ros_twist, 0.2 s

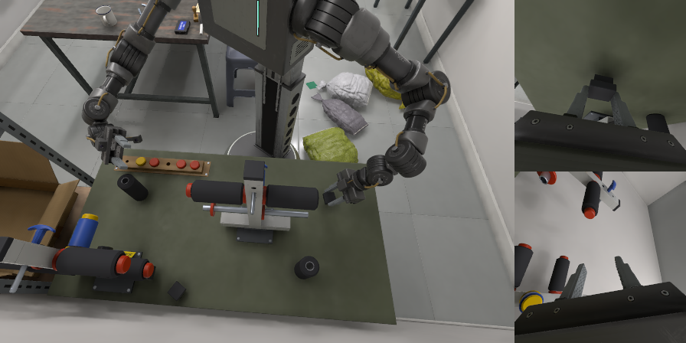R 622 -9 293, 4 92 39, -73 -24 64, 52. L 233 505 47, 38 -33 -86, 67 74 1, 41. Base. Camera 651 505 884, -35 -29 -89, -64 77 0

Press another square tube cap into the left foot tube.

right_twist: {linear: {x: 0.000, y: 0.000, z: 0.000}, angular: {x: 0.00, y: 0.00, z: 0.00}}
right_gripper: {position: 0.052}
left_twist: {linear: {x: 0.027, y: -0.002, z: 0.070}, angular: {x: 0.17, y: -0.31, z: -0.62}}
left_gripper: {position: 0.031}
cmd_vel: {linear: {x: 0.000, y: 0.000}, angular: {z: 0.00}}
